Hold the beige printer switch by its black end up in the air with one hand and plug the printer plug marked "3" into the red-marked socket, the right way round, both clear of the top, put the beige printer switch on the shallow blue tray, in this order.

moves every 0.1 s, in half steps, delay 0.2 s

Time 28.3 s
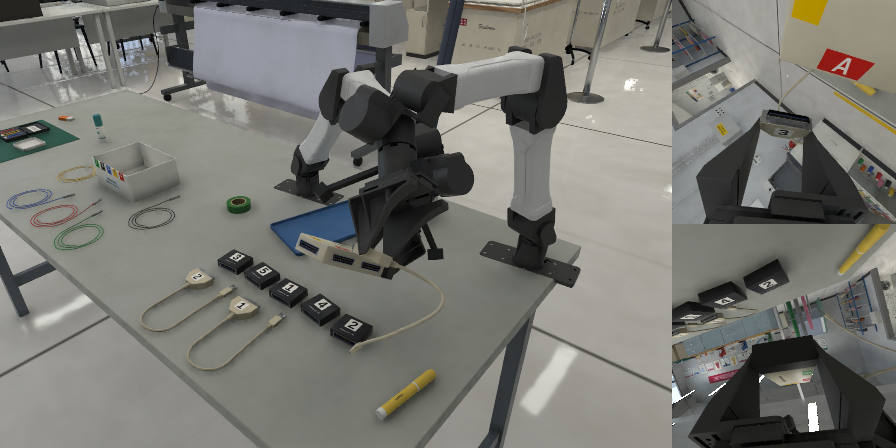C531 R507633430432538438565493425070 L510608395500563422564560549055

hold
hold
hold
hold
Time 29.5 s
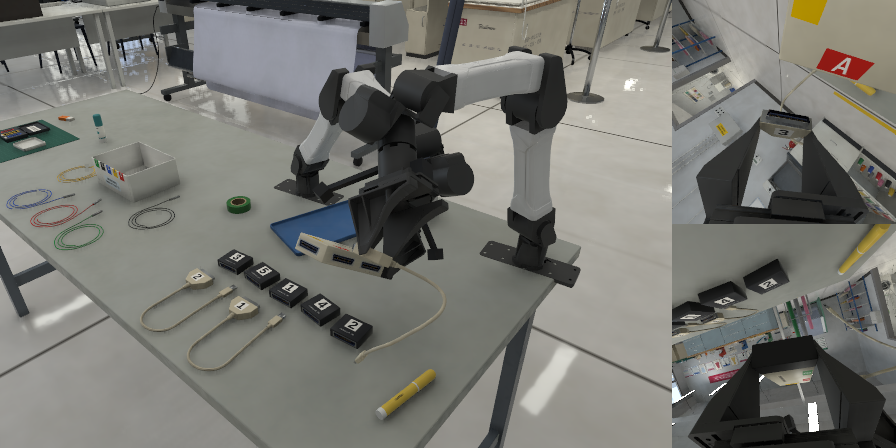C531 R507633430432538438565493425070 L510608395500563422564560549055

L487518516502498496500
L486522517502498496500
L486524517503498495500
L486524514503498497500
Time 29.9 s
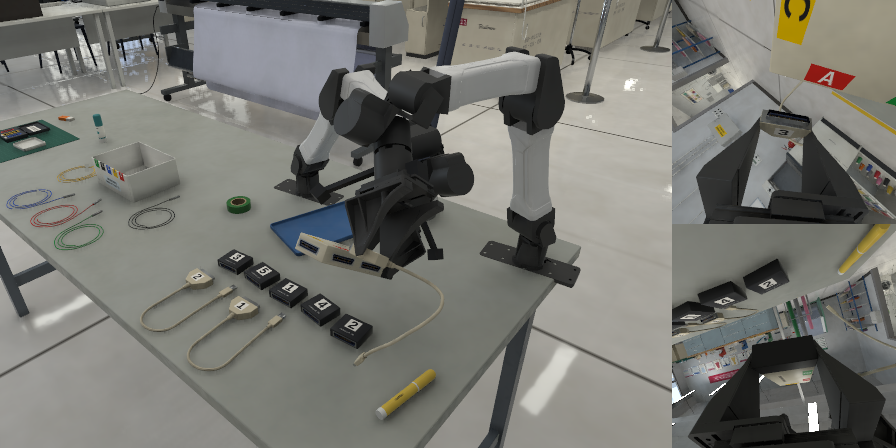C531 R507633430432538438565493425070 L508611398501564423565558550055

L486524514503500497500
L490520513502500496500
L493516511
L495510507500498497500
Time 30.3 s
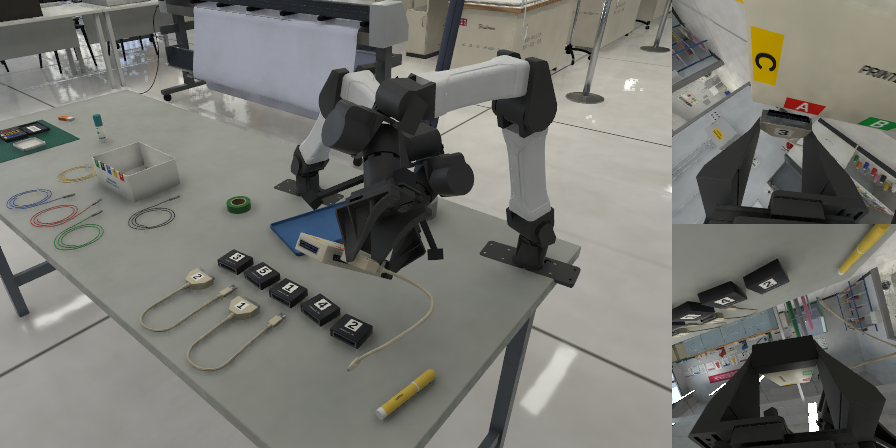C531 R507633430432538438565493425070 L506615401503566425566555551055

hold
hold
hold
hold
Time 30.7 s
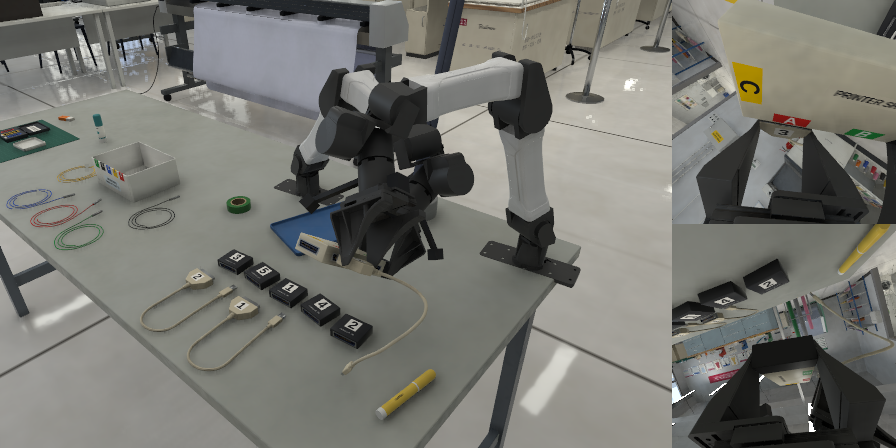C531 R507633430432538438565493425070 L504618403504567426567553552055

hold
hold
hold
hold
